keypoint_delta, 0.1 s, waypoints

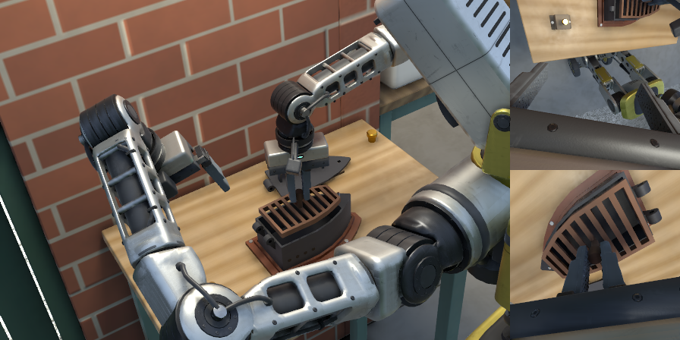R 4 874 1008, 0 100 0, -99 0 -16, 15. L -163 676 777, 32 91 27, 90 -38 22, 110. Base. Camera 1015, -6 62 78, 100 9 0

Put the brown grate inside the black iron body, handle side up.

R500506500484501499515501504 L502500499498502501498501499 B500500500
